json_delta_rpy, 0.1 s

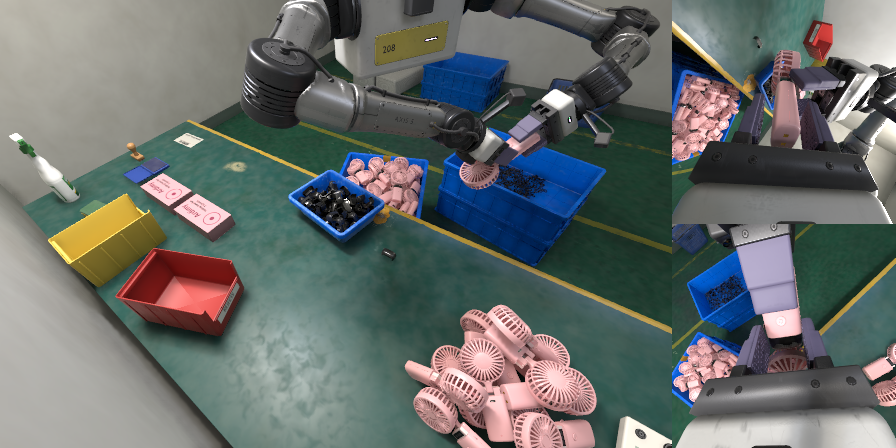R 429 35 1019, 7 84 -54, 100 -9 0, 42. L 434 85 1029, -8 -81 -58, -5 -57 82, 45. Base. Camera 860 -482 1437, -66 19 -73, 36 93 -8

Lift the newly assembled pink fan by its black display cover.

{"right": {"grip": 0.34}, "left": {"position": {"x": -0.1, "y": -0.1, "z": -0.9}}}
